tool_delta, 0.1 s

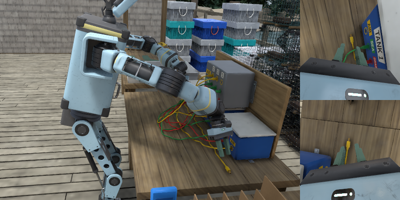R 362 651 962, 23 87 -45, -88 -2 -48, 30. L 244 617 1727, 13 87 48, 97 0 -25, 33. Base. Camera 738, 1 38 92, 100 -3 0

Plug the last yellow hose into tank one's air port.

R501497515494501511500 L507504545501500498500 B500500500
